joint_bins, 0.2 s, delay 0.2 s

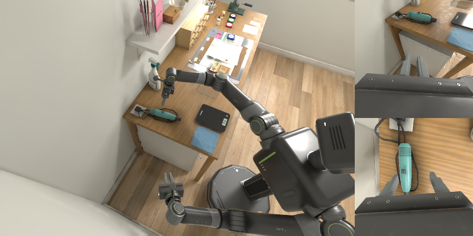R joints 10 81 67 85 -84 11, 440 -693 892, 22 4 -97, -51 -85 -15, 75. L joints 57 -18 57 51 -88 108, 582 -208 922, -13 -85 -52, -97 23 -12, 14. Torso joints 624. Camera 664 -5 1848, -23 -47 -85, -94 35 6

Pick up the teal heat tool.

131 121 127 121 130 132 174 128 128 128 129 129 127 0 128
